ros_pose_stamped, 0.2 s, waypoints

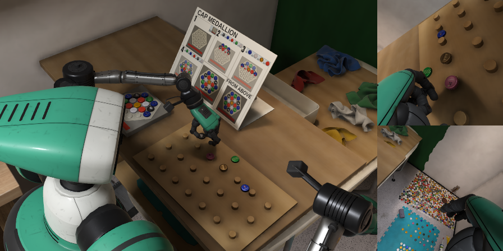R 409 -422 1225, 0 0 -100, 100 0 0, 96, tips 15 -12 123, 21 106 124, 4 106 125, -13 107 122, -28 104 102. L 529 169 897, -2 2 -100, -30 95 3, 23, tips 17 -20 107, 16 -73 108, 6 -43 74, -10 -40 66, -22 -39 59. Base. Camera -70 -586 1914, 41 58 -70, 82 -57 0
right_pose: {position: {x: 0.4094, y: -0.4218, z: 1.2249}, orientation: {x: 0.707, y: 0.707, z: 0.001, w: 0.000}}
right_gripper: {position: 0.0960}
right_thumb: {thumb_x: 0.0149, thumb_y: -0.0120, thumb_z: 0.1231}
right_index: {index_x: 0.0211, index_y: 0.1056, index_z: 0.1242}
right_middle: {middle_x: 0.0039, middle_y: 0.1063, middle_z: 0.1253}
right_ring: {ring_x: -0.0125, ring_y: 0.1067, ring_z: 0.1216}
right_little: {little_x: -0.0282, little_y: 0.1044, little_z: 0.1022}
left_pose: {position: {x: 0.5287, y: 0.1690, z: 0.8969}, orientation: {x: 0.152, y: -0.988, z: -0.013, w: 0.006}}
left_gripper: {position: 0.0232}
left_thumb: {thumb_x: 0.0168, thumb_y: -0.0202, thumb_z: 0.1067}
left_index: {index_x: 0.0165, index_y: -0.0733, index_z: 0.1075}
left_middle: {middle_x: 0.0064, middle_y: -0.0435, middle_z: 0.0742}
left_ring: {ring_x: -0.0101, ring_y: -0.0402, ring_z: 0.0658}
left_little: {little_x: -0.0217, little_y: -0.0389, little_z: 0.0592}
base: {forward: 0.0000, left: 0.0000, turn_left: 0.000}

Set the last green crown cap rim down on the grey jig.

right_pose: {position: {x: 0.4090, y: -0.4218, z: 1.2251}, orientation: {x: 0.707, y: 0.707, z: 0.002, w: 0.000}}
left_pose: {position: {x: 0.5503, y: 0.1209, z: 0.8965}, orientation: {x: 0.170, y: -0.985, z: -0.010, w: 0.004}}
left_gripper: {position: 0.0237}
left_thumb: {thumb_x: 0.0160, thumb_y: -0.0197, thumb_z: 0.1067}
left_index: {index_x: 0.0162, index_y: -0.0733, index_z: 0.1075}
left_middle: {middle_x: 0.0057, middle_y: -0.0435, middle_z: 0.0739}
left_ring: {ring_x: -0.0101, ring_y: -0.0406, ring_z: 0.0654}
left_little: {little_x: -0.0214, little_y: -0.0389, little_z: 0.0593}
base: {forward: 0.0001, left: 0.0001, turn_left: 0.000}
